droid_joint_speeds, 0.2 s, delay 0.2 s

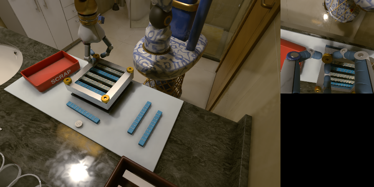R joints 13 7 8 114 -1 58 -91, 433 -40 80, 1 -1 -100, 7 100 0, 30, tips 0 -23 132, 21 12 133, -19 11 132. Torso joints 401. Camera 722 414 481, -51 -39 -77, -65 76 4

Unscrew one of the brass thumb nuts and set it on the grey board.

[-0.16, 0.01, -0.17, -0.01, 0.02, 0.00, 2.12, 0.77, 0.000, -0.006, 0.005, 0.000, 0.000, 0.000, -0.005, 0.000, 0.000, 0.000]
